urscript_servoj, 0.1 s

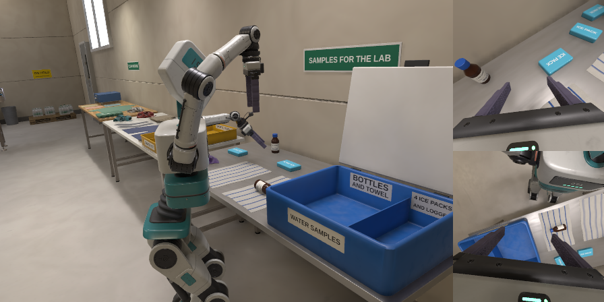R joints 166 22 -125 72 -26 115 -137, 332 -169 492, 0 0 -100, 0 100 0, 128. L joints 120 98 -116 91 -85 52 -13, 500 588 128, 67 -5 -74, -8 -100 0, 100. Torso joints 299. Base. Camera 146 -1412 687, 6 96 -28, 99 -8 -7
servoj([2.8992, 0.3803, -2.1795, 1.2570, -0.4620, 2.0124, -2.3992]) # right
rq_move(0) # right
servoj([2.0959, 1.7117, -2.0312, 1.5926, -1.4860, 0.9116, -0.2298]) # left
rq_move(56) # left
set_torso([0.299])
set_base([0.000, 0.000, 0.0000])

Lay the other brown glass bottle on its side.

servoj([2.0681, 1.7294, -2.0763, 1.5582, -1.5325, 0.7329, -0.1585]) # left
set_base([0.000, 0.000, -0.0001])
